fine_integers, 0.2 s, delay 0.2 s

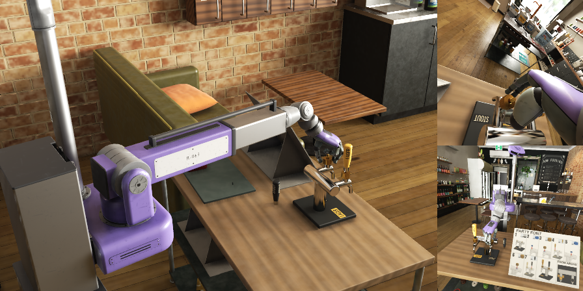R 831 5 961, -1 -1 -100, 87 -49 -1, 36, tips 14 22 122, 24 72 123, 6 73 123, -9 30 71, -17 31 62. Base. Camera -367 -1189 1886, 46 76 -46, 84 -54 -4
83063,500,96078,-27070,-15900,243,3585,1442,2156,12152,2432,7209,12306,558,7272,12289,-857,2977,7103,-1736,3098,6249,0,0,0

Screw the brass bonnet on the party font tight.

83042,437,96184,-17336,-26144,29,3461,1505,2233,12154,2331,7219,12306,655,7228,12289,-856,3142,7629,-1836,3253,6687,-5,5,1
